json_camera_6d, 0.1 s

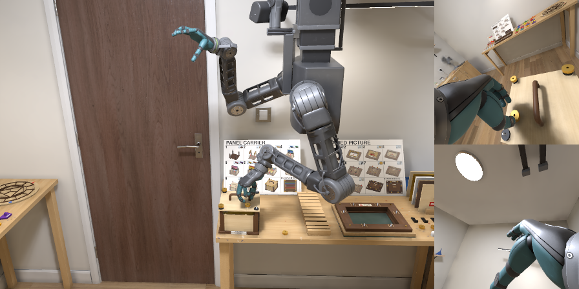R -121 -382 1490, -60 59 -54, -51 -81 -31, 96, tips 15 -12 123, 21 106 124, 4 106 125, -13 107 122. L 132 237 1706, 1 94 35, 90 -17 41, 29, tips 15 -25 124, 24 -69 125, 6 -68 125, -10 -40 66. Base. Camera 992, -3 -94 -35
{"right": {"position": [-0.121, -0.382, 1.490], "rotation": [0.616, -0.089, -0.783, -0.506, -0.806, -0.307], "gripper": 0.096, "thumb": [0.015, -0.012, 0.123], "index": [0.021, 0.106, 0.124], "middle": [0.004, 0.106, 0.125], "ring": [-0.013, 0.107, 0.122]}, "left": {"position": [0.132, 0.237, 1.706], "rotation": [-0.445, -0.304, 0.842, 0.895, -0.167, 0.413], "gripper": 0.029, "thumb": [0.015, -0.025, 0.124], "index": [0.024, -0.069, 0.125], "middle": [0.006, -0.068, 0.125], "ring": [-0.010, -0.040, 0.066]}, "base": [0.000, 0.000, 0.000]}

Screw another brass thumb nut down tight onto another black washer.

{"right": {"position": [-0.121, -0.382, 1.490], "rotation": [0.616, -0.089, -0.783, -0.506, -0.806, -0.307], "gripper": 0.096, "thumb": [0.015, -0.012, 0.123], "index": [0.021, 0.106, 0.124], "middle": [0.004, 0.106, 0.125], "ring": [-0.013, 0.107, 0.122]}, "left": {"position": [0.132, 0.238, 1.707], "rotation": [-0.445, -0.304, 0.842, 0.896, -0.167, 0.413], "gripper": 0.029, "thumb": [0.015, -0.024, 0.124], "index": [0.024, -0.069, 0.125], "middle": [0.006, -0.068, 0.126], "ring": [-0.010, -0.040, 0.066]}, "base": [0.000, 0.000, 0.000]}
